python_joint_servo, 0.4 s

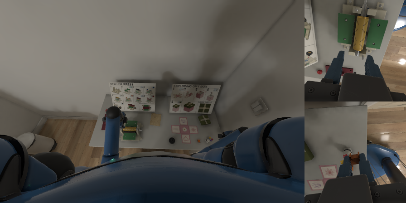R joints 67 -2 105 0 -103 21, 214 -536 141, 0 0 -100, -100 -3 0, 20. L joints -4 -10 124 0 -110 -94, 378 192 205, 8 0 -100, -99 15 -8, 46. Torso joints 829. Base. Camera 100 -9 941, 53 -3 -85, -6 -100 0
right.servo_j([1.171, -0.027, 1.825, -0.001, -1.799, 0.365])
right.gripper.move(0.020)
left.servo_j([-0.074, -0.169, 2.166, -0.004, -1.915, -1.647])
left.gripper.move(0.046)
torso.move(0.829)
base.move(0.000, 0.000, 0.000)

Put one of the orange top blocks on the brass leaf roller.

right.servo_j([1.170, -0.029, 1.828, -0.002, -1.798, 0.367])
right.gripper.move(0.000)
left.servo_j([-0.072, -0.168, 2.164, -0.002, -1.915, -1.649])
base.move(-0.004, 0.089, -0.093)
